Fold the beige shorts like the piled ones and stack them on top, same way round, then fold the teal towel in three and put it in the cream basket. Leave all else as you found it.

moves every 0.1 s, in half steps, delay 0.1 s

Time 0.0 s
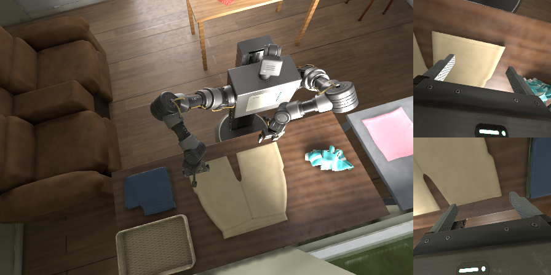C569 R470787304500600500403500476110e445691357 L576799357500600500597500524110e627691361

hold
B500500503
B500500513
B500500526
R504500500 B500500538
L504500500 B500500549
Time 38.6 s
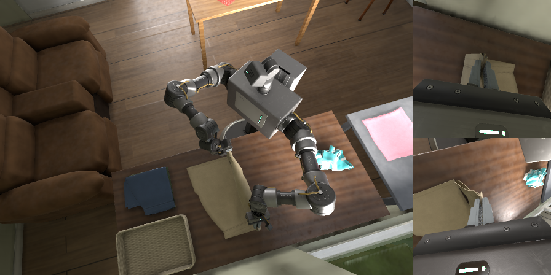C569 R515779334549587512584450520004e450711384 L547804234505587451403492476008e597717263

R450528486 L471516491505498489500
R451530487 L473516491503498493500
R451532487 L473516493500498494500
R453534488 L473518493500498494500
R453536488 L473520493501498492500
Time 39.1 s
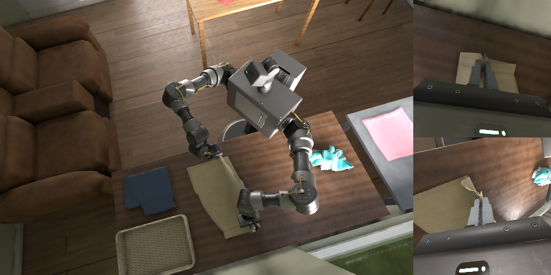C569 R500788330549587512584450520004e447715384 L539809231515588455404503474008e580720264

R453536488 L473520491501498492500
R453536488 L473518491500500494500
R453536488 L475520492498500495500
R455536488 L475520492498498495500
R457538489 L475522492499498493500
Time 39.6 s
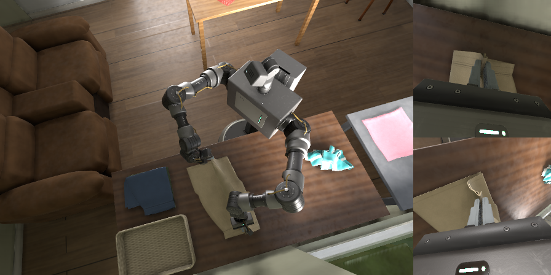C569 R488798327549587512584450520004e447720382 L533814229521587456404509472008e568725266

R457540489 L474520494500498494500
R455540488 L474522494500500494500
R455540488499500502500 L475522492498500495500
R459540490 L478524491498500495500
R461542491498500504500 L477524493498498495500
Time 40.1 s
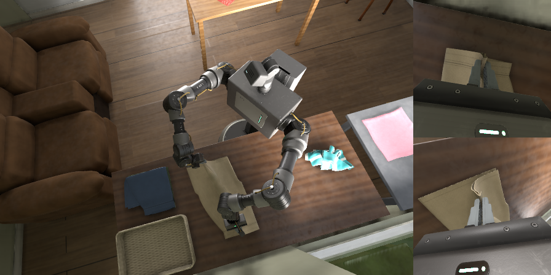C569 R478807324548587512584450520004e447724380 L527820228526586456405514471008e559730269

R459542490498500504500 L477524493
R459546490498500506500 L477524493499500497500
R461546491498500506500 L480524492501500498500
R463546489498500506500 L479526494501500498500
R467548491498500506500 L483526495499500497500
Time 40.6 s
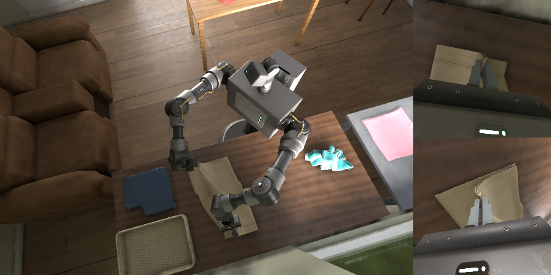C569 R467819321545588511586453521004e449731376 L521826226529585456406517470008e550737273

R471550492 L484526496499500497500
R476548495500500504500 L487526495
R480542496 L489524495
R486536497498500504500 L493522497
R488530497 L494516498
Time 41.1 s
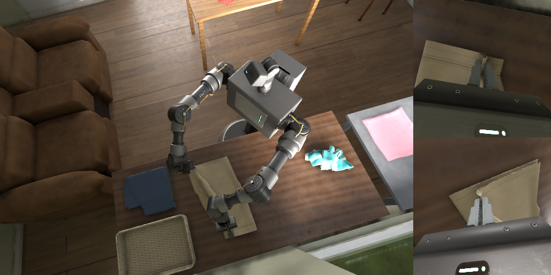C569 R460832319542590511587456521004e451742371 L516834224531585456406518470008e543746276

R492522499499500502500 L496512498
R496516500 L498508499
R497508501 L501504498501500498500
hold
L500500500
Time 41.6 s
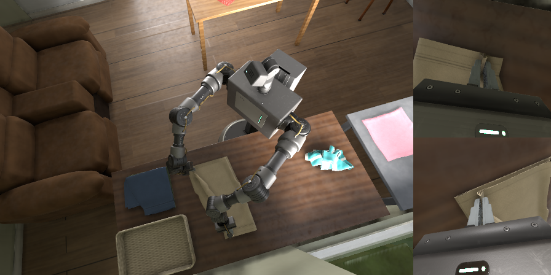C569 R459836319542590510588457522004e451744371 L516836224531584456406519470008e542748277

hold
hold
R496500498500500506500 L496500498499500502500
R494500498497500512500 L494500498
R493500497496500516500 L493500497499500502500
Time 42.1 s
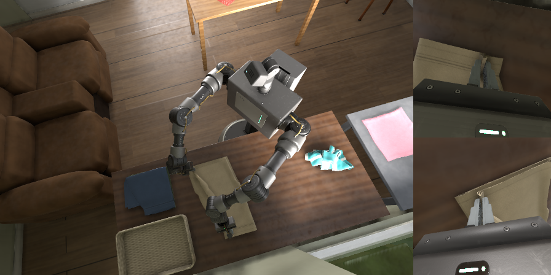C569 R458836319539591510589460522004e451743371 L515836224531585456407518470008e541749277

R491500496495500517500 L492500499499502502500
R489500495494500519500e495486507 L490500498498502504500
R489500495494500519500e498492504 L490498498
R491500496497500518500e499492502 L492500499498500504500
R493500497497500514512 L493500497499500502510
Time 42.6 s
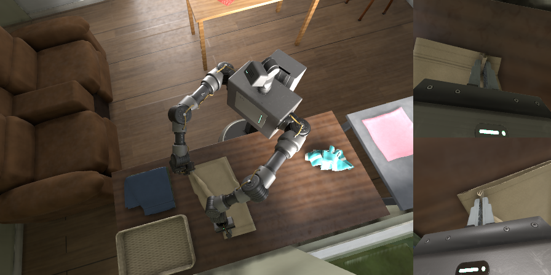C569 R456836318525597506594474523004e450740372 L513836224529585456406516470008e541749278

R496500498498498510500 L496500498500500500508
hold
R500500500500500500500
R500500500500500500517 L500500500499500502517
R500500500500500500500
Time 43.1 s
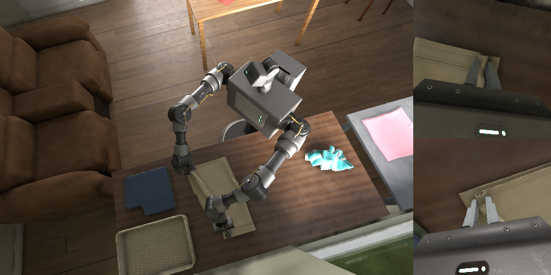C569 R455836317519598505595480524016e451739372 L513836223529585456406516470016e541749278

hold
hold
hold
hold
R502498501500500500506 L500500500500500500506
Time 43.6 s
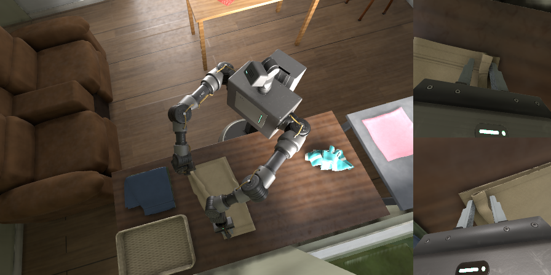C569 R455836317519598505595480524033e451739372 L512836223528585455406515470033e541749278

hold
hold
R500500500
hold
hold
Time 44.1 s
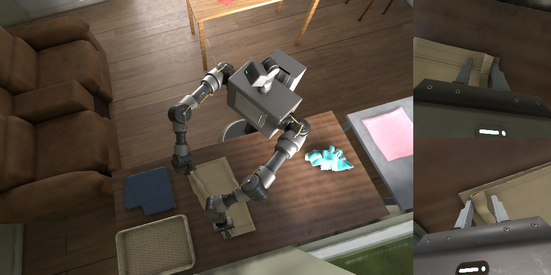C569 R455836317519598505595480524039e451739372 L512836223528585455406515470039e541749278

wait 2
R500500500499500502500
R498500499498500504500 L500500500499502502500
R496500498498500506500 L498500499500502506500
R494500500497500507500 L496500500499502508500
R492502499498500510500e497504501 L492500499499502508500
R488502497497500512500e498510499 L486500498498504510500
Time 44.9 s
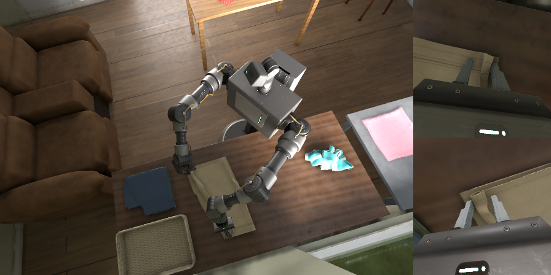C569 R454836317516599504596484524039e451739372 L512836223525586455405512471039e543748276

R484502496497500514500 L484500496498504510500
R482500497497500514500 L484500496498502510500
R482500497497500512500 L482500497498502510500e513508490
R480500496497500512500 L478500495496504509500e512508492
R475500492498500510500 L474500494497502507500e501516498
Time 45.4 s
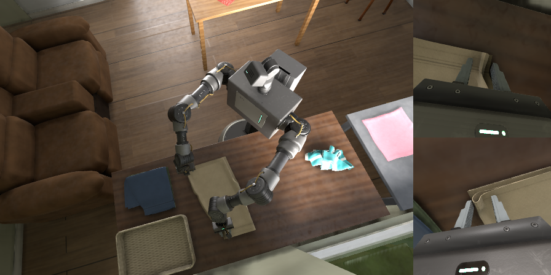C569 R451837316505600501597495524039e450739372 L508836223516587453404503473039e546747274

R469498492498500506500 L468498494e488522508
R463498491e499518497 L465498495
R462498493 L464498492500502500500
R473496493 L468494494
R481490494 L479492498
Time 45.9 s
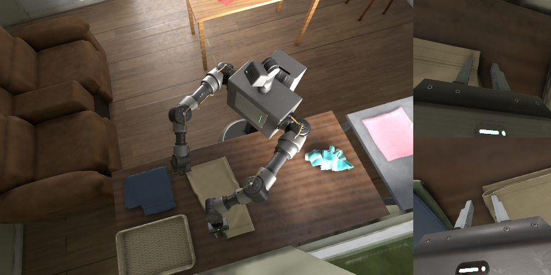C569 R441836314500600500597500524039e451741371 L499836221512587452403500475039e540753278

R489482495 L487486499
R490476498 L489480500
R490470498 L490474504
R492466499 L489468506
R494458500 L491464507
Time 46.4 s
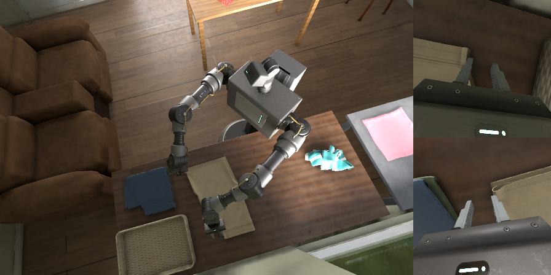C569 R438831313500600500597500524039e452738371 L495831221512587452403500475039e538750281

R496454500 L494462509
R496456500 L494462509
R498460499 L497466507
R500470500 L497476507
R500480500 L498484504
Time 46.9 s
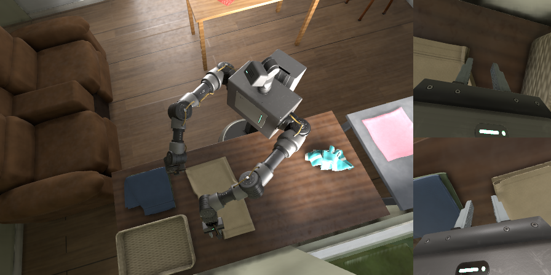C569 R437821313500600499597500524039e452732372 L494823223512587452403500475039e537745281

R500490500 L501492503
L500496500
hold
hold
hold
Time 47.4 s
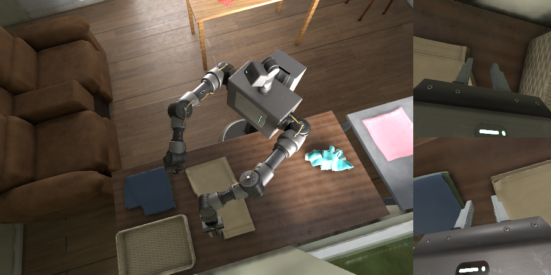C569 R437818313500600500597500524039e453730372 L494821223512587452403500475039e538744281

R500500500500506500500 L501498509501496503500
R502500501500512500503 L501496518503492503503
R503500499500518500500 L500492528504490506500
R503500499500524500505 L499492539505486509505
R503502499500530500500 L500490548507482509500e510474496
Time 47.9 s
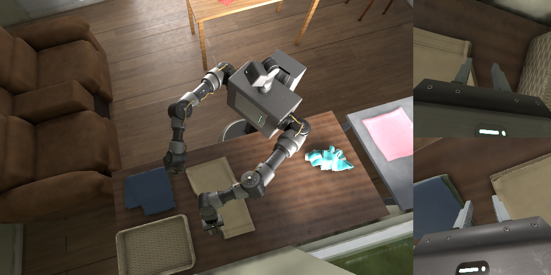C569 R438818313500600500599500512044e453731372 L494819229512588455405496468044e539742280

R503502499500536500500 L501490556507478509500e506470500
R504502500500538500500 L499490562508478512500e506464500
R503500499500538500505 L500494565510478513505e511462500
R505500498500540500500 L500494563510476513500e510462502
R505502498502540501500 L500494565510476513500e507466503
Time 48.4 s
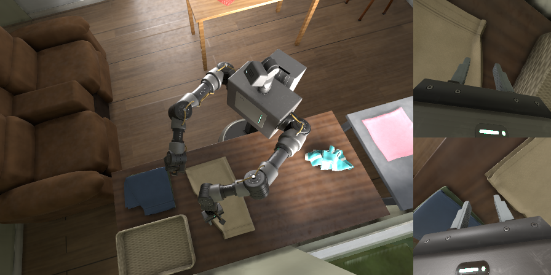C569 R438818312500600500598500482049e453733372 L494818242511592462413490452049e541734280

R504502500502540501500 L500496565510476513500e510470502
R503502499500540500505 L500496565510476513505e510470502
R503502499500540500500 L500498565510476513500e509478499
R503502499500538500500e503500497 L500498565508478512500
R505504498500540500500 L499500566509476510500e506486502
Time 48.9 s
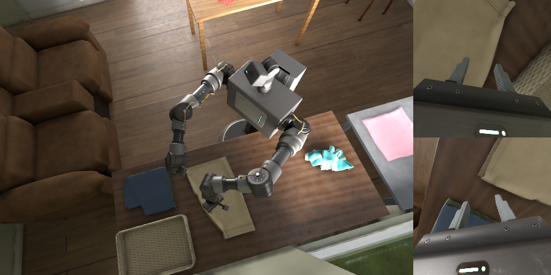C569 R439819312500600500584500445054e453736371 L493817261507596472428485432054e544726280

R505502498499540502505 L499500566511472509505e500486506
R504504500500540500500 L498502568512470507500
R503504499500538500500e503500497 L499504566510470506500
R503504497500538500500 L501506567510468506500e495492507
R503504497500538500504 L501506567510468506504e494490509
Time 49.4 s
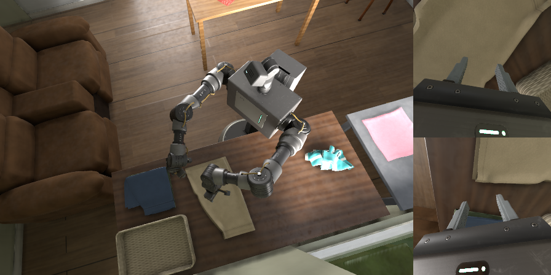C569 R440820311500600500562500421059e453737370 L493817277506598481448487416059e544725281

R504506500500540500500e501502498 L501508567510470506500e497502503
R503504499500540500503 L497510570510470506503
R503504499500540500500 L498512568510468506500
R503506497500540500500 L498512568510468506500
R503506499500538500500e501506498 L498512568510470506500
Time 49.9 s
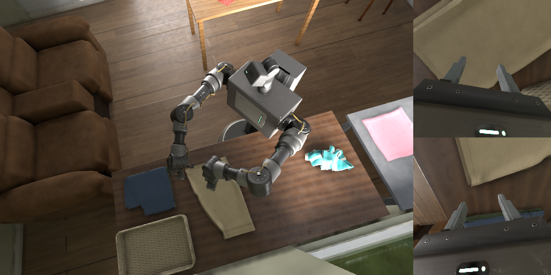C569 R441822311500600500527500404066e454738370 L493820296504600492477493403066e543727281

R504506500500536500503 L500512565510472506503
R503506499500530500500e499498502 L499512556509476506500
R503506499500526500500 L498510547507480503500
R501502498500518500500 L500508532506486502500
R500502500500512500500 L500504522504490502500
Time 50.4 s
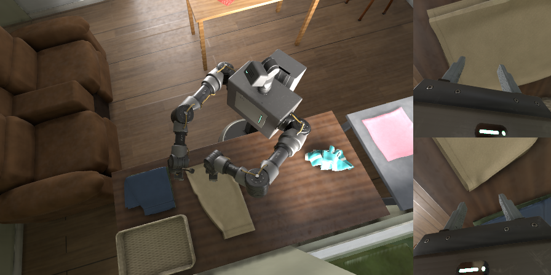C569 R442823310500600500501500400069e454739369 L493823309501600499497499400069e541731281

R500502500500506500500 L500504511
hold
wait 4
L502498501
hold
hold
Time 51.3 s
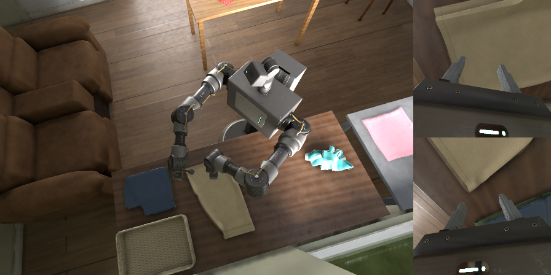C569 R442823310500600500499500400069e454739369 L493823310500600500499500400069e541732281

L500500500
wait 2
B500500505
B500500518
L503500499 B500500536
R505498498 B500500552
R506498496 L506500496 B500500561
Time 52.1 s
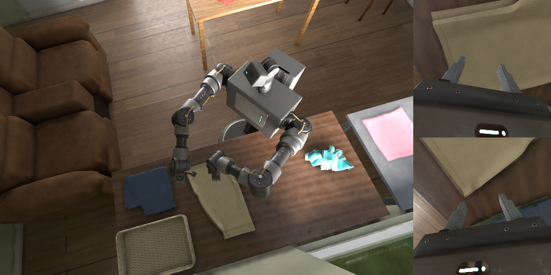C569 R447823304500600500504500400069e456739363 L498823307501600500505500400069e548732280

B500500564
B500500557
R499500502 B500500543
B500500527
R497500503
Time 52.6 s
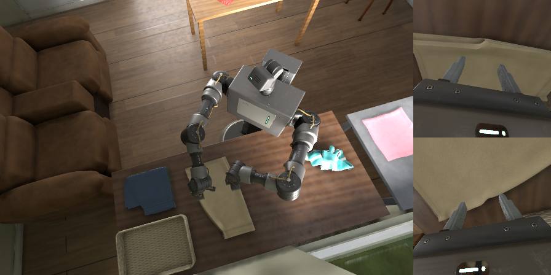C569 R473823280500600501525501403069e470739339 L523823293500600500526500403069e578732278

R494500504 L495500502
hold
hold
hold
R501506498 L499506497
